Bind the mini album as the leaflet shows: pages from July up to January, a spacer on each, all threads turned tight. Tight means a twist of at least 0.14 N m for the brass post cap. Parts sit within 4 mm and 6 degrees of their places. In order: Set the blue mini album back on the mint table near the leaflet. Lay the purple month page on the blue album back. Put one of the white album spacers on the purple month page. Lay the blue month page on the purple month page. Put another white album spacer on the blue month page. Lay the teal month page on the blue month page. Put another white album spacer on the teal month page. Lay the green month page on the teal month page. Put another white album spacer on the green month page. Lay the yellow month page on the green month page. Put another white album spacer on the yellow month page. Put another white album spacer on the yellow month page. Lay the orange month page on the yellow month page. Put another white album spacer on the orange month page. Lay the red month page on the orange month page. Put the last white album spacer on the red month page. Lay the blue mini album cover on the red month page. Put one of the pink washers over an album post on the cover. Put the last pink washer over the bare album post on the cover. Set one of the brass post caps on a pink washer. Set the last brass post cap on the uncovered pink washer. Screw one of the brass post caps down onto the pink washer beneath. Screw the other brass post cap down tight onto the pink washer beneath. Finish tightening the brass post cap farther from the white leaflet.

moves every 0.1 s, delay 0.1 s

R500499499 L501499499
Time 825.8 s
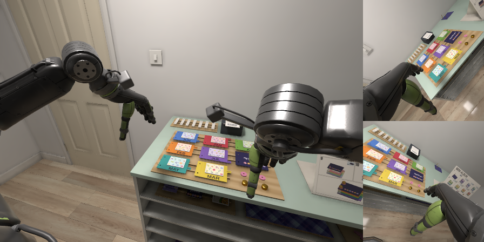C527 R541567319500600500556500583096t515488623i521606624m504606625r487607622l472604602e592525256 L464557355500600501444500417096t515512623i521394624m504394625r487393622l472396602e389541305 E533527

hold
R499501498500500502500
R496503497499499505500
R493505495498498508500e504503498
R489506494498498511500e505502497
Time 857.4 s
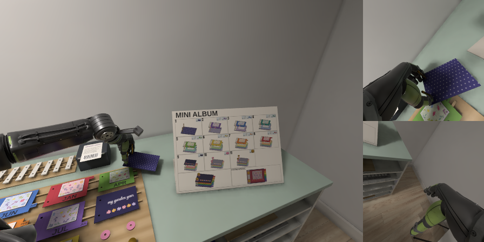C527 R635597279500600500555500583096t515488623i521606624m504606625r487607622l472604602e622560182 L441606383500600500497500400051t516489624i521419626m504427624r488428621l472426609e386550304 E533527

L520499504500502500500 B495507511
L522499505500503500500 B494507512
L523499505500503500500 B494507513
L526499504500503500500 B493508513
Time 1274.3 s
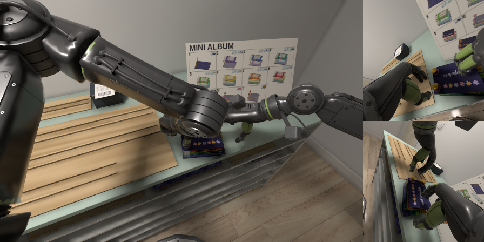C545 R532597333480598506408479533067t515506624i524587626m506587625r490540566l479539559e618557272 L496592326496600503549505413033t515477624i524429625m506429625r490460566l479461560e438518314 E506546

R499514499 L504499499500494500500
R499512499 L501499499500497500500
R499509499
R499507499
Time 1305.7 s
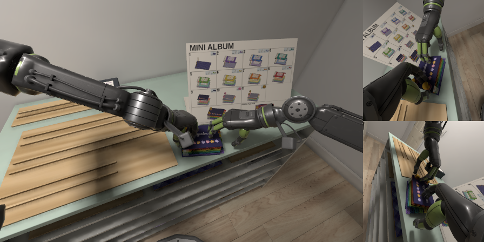C545 R532603334475596510408473528067t515506624i523588625m506588626r490540566l479539559e618562272 L499599329502600504437505423026t515473624i523432625m506433625r490460566l478461560e409522309 E506546

L500500501500449501500
L500500501500449501500
L500501501499449501500e554499509
Rm499495503 L499501500499449501500
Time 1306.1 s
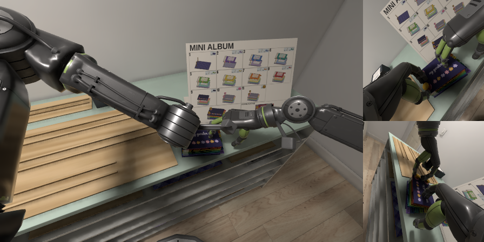C545 R532603334475596510408473528068t515506624i523588625m507588625r490540566l479539559e618562272 L499599329499600506507506400026t515473624i523432625m506433625r490460566l478461560e429522315 E506546

L499501500499449501500
L500501500499464501500
L499501501499485501500e513501500
L498500501499496500500
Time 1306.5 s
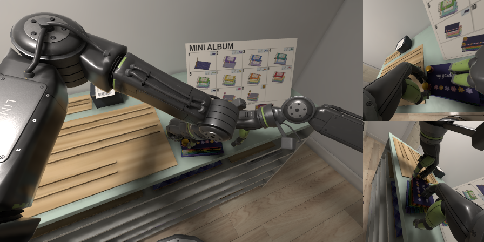C545 R531603334475596510408473528068t515506624i523588625m506588625r490540566l479539559e618562272 L499599329496600504563506423026t515473624i523432625m506433625r490460566l478461560e446525317 E506546

hold
Lt500497500i500501500m500502500
L500501501500501500500t500495500i500504500m500505500
L500501501500503500500t500495500m500505500
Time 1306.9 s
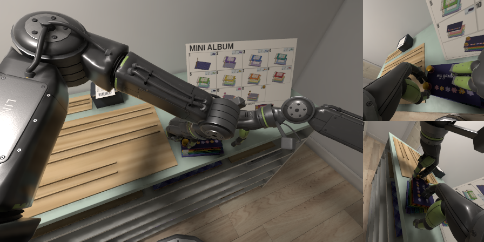C545 R532603334475596510408473528067t515506624i523588625m506588625r490540566l479539559e618562272 L498599329496600504564505423024t515472624i523433625m506434625r490460566l478461560e447524317 E506546

L499501501500506500500t500495500i500504500m500505500
L498501502500510500500t500501500i500504500
L498501502500524500500
L498501502500539499500t501491497i500502499m500503498l500500499e467494497
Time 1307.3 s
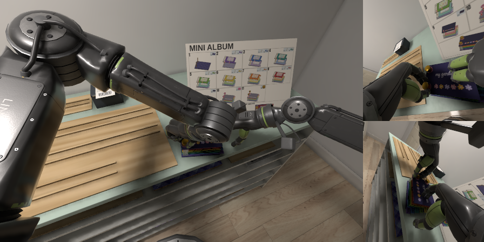C545 R531603334475596510408473528068t515506624i523588625m506588625r490540566l479539559e618562272 L498600329496600504553506415018t515471625i523437625m506439626r490460566l478461560e445524317 E506546

L499500501500548499500t502478493i499506498m499508497r500499498l501500497
L499500501500550499500t503470488i498510496m499511494r500500497e450497492
L499499502500550499500t502472489i498511496m499511495
Rm500495503 L499498502500550499500t501476491r500500497l501500497e447503486
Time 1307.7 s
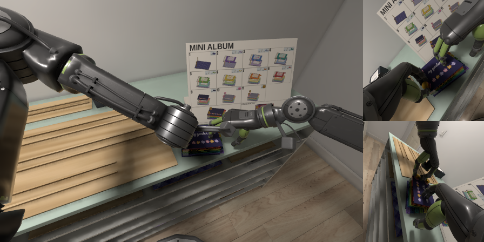C545 R532603334475596510408473528067t515506624i523588625m506588625r490540566l479539559e618562272 L498600329499600505485505401013t516467624i523438625m506440625r490460563l479461557e428522315 E506546

L500498503501548499500r500500497
L500499502500546499500t500478492m500510496e466499485
Rm500495503 L500499502500540498500t500478492i499510497m501509496r500500497l500500498e481489486
L501498501500530498500t500480493i499509497l500500498
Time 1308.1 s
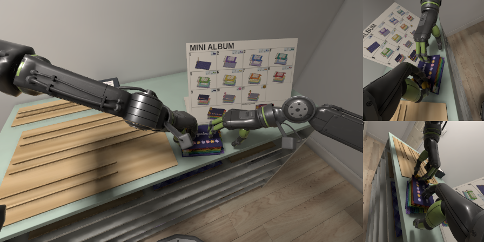C545 R532603334475596510408473528067t515506624i523588625m506588625r490540566l479539559e618562272 L498600329502600504424504435013t516467624i523438625m505440625r490460561l479461555e409523309 E506546

L501498501500523499500t500481493m500509496r500499497
L501499501500521499500i499508497m499509496l500499498
L501498501500520499500t501482494i499507498
L501498501500521500500m500508497r499499499e487528506
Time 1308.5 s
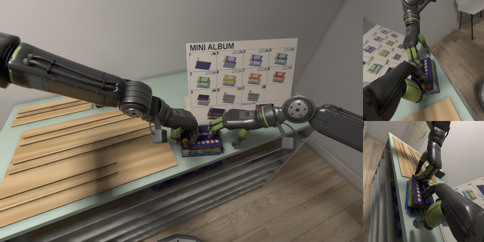C545 R532603334475596510408473528067t515506624i523588625m507588625r490540566l479539559e618562272 L498600329504600503406505465014t515468624i524438625m505440625r490459558l479460552e408518306 E506546

L500498501500525500500l500499499e481550510
L499498501500528499500t501483494i499506498m501507497e486556510
L499498501500530499500t500485495i499505498m500506497r500499499e495550509
Rm499496503 L499498501500536499500l500499500e507545511
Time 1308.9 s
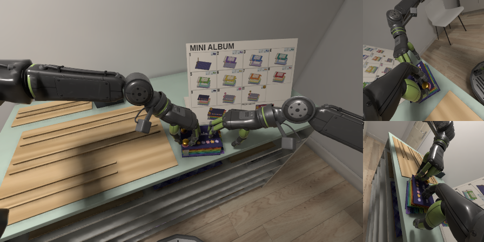C545 R532603334475596510408473528067t515506624i523588625m507587625r490540566l479539559e618562272 L499600329505600501400505502014t515468624i524438625m506439625r490459557l478459551e403535309 E506546

L499498501500545499500i499506498m500508496r500499499
L499498501500550499500t501483495i498508498m500509496r500499499
L500498500501551499500t501482494i498509497m500510495e543510518
L499498500501550499500
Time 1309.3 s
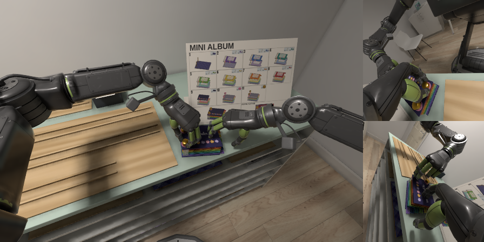C545 R532603334475596510408473528067t515506624i523588625m507588625r490540566l479539559e618562272 L499600329504600497423505564014t515467624i524437625m506438626r490457556l478458551e411550315 E506546

L499498500500551499500t501483494i499508497e550499513
Re497501505 L499498500500551500500m500509496e551492510
L499498500501549500500
L498498500501533500500
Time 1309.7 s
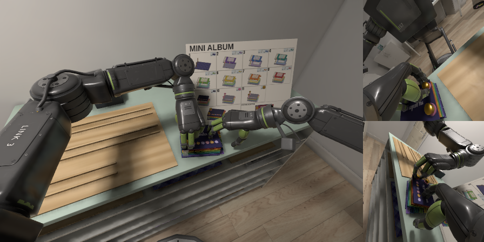C545 R532603334475596510408473528067t515506624i523588625m507588625r490540566l479539559e618562272 L499600329502600495489505599014t514468624i524438625m506439625r490457556l478458551e432551321 E506546

L498498500500513500500
Rm498495503 L497498500
hold
Lt501485495i499506498m500507497
